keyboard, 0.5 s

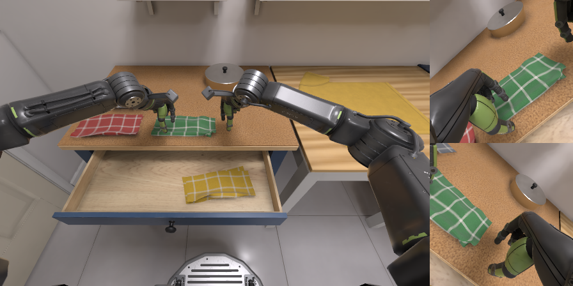R 39 436 474, -9 100 -1, -17 0 99, 30, tips 12 5 125, 21 56 126, 7 44 74, -10 40 66, -21 39 59. L -159 436 464, 8 100 -1, -18 1 -98, 30, tips 12 -5 125, 21 -55 125, 7 -43 75, -10 -40 66, -21 -39 60. Base. Head 0 50. Camera 1307, 0 77 64, 100 0 0

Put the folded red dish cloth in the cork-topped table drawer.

R> d2 L> d2 B 1 35 -0.1
